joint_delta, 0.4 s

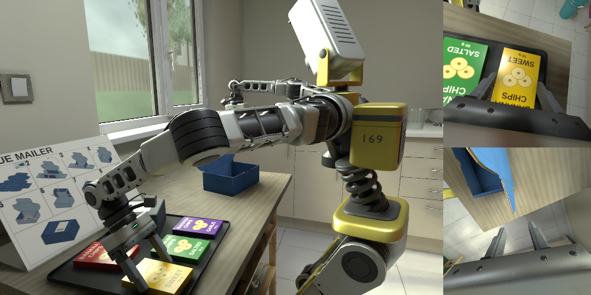R joints 108 26 -107 47 -71 98 -72, 578 -258 232, -7 0 -100, 100 4 -7, 46. L joints 98 78 -128 74 -73 96 9, 266 525 26, -55 -17 -82, -30 95 0, 82. Torso joints 379. Base. Camera -179 835 403, 61 -77 -20, -79 -62 -3

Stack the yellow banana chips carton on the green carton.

R500500500499500500499500 L536518521536487546534488 B500500500
